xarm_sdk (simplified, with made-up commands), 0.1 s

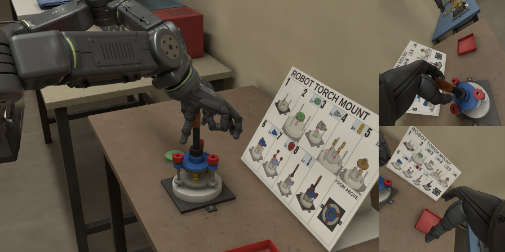R 486 -295 292, 0 0 -100, 100 0 0, 81, tips 13 -11 103, 20 89 104, 5 90 105, -8 33 56, -18 33 50. L 524 -60 214, 0 0 -100, -65 76 0, 37, tips 13 -14 105, 18 -64 106, 3 -62 105, -10 -63 102, -24 -61 92. Base. Camera 260 -1041 715, 22 86 -46, 97 -25 -2
right.set_servo_cartesian([486.4, -294.7, 292.2, -179.8, -0.1, 90.0])
right.set_gripper_position(850)
right.move_thumb(12.6, -10.6, 103.2)
right.move_index(19.7, 88.9, 104.3)
right.move_middle(5.5, 89.6, 105.3)
right.move_ring(-8.5, 33.4, 55.5)
right.move_little(-17.9, 32.7, 50.4)
left.set_servo_cartesian([524.0, -59.7, 214.2, -179.8, -0.1, -139.8])
left.set_gripper_position(388)
left.move_thumb(12.8, -13.7, 104.8)
left.move_index(17.6, -64.2, 105.8)
left.move_middle(3.5, -61.9, 105.4)
left.move_ring(-10.4, -62.7, 102.2)
left.move_little(-23.5, -61.3, 91.5)
base.move(0.0, 0.0, 0.0)

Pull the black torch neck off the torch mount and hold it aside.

right.move_thumb(12.5, -10.3, 103.3)
right.move_index(19.8, 89.0, 104.3)
right.move_ring(-8.6, 33.8, 56.0)
right.move_little(-17.7, 32.7, 50.4)
left.set_gripper_position(287)
left.move_thumb(12.8, -18.7, 104.8)
left.move_index(17.6, -57.2, 105.8)
left.move_middle(3.4, -56.9, 105.4)
left.move_ring(-10.4, -57.7, 102.2)
left.move_little(-23.5, -57.0, 91.5)
base.move(0.1, 0.0, 0.0)
